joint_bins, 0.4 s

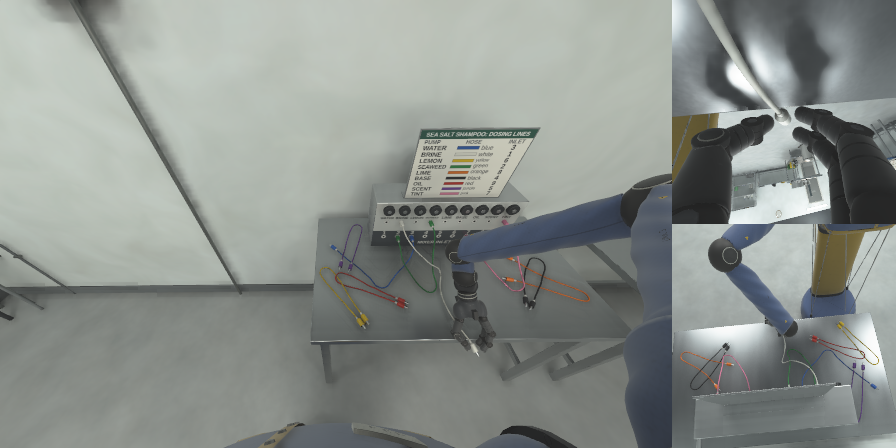R joints 87 49 -140 99 -72 10 -131, 431 -516 865, -59 -18 -78, 3 -98 20, 25, tips 0 -25 176, 15 23 178, -15 23 179. Torso joints 929. Base. Camera 140 -10 1750, 73 -1 -68, -1 -100 -1

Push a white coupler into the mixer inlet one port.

126 127 128 126 129 128 128 43 128 128 128 128 128 128 128 128 128 128 128 128 128
